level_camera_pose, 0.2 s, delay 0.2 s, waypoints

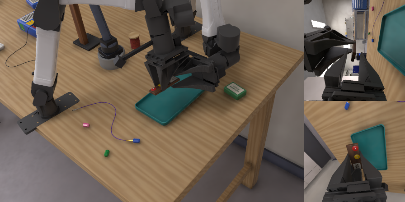R -41 610 699, 15 97 -19, -59 24 77, 29. L 0 620 730, -80 1 -60, 15 97 -18, 36. Camera 1533, -7 69 72, 99 10 0
R490653425515597481441524577029 L500655432420501440515597482036

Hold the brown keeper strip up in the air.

R490653425515597481441524577019 L498655431420501440515597483036
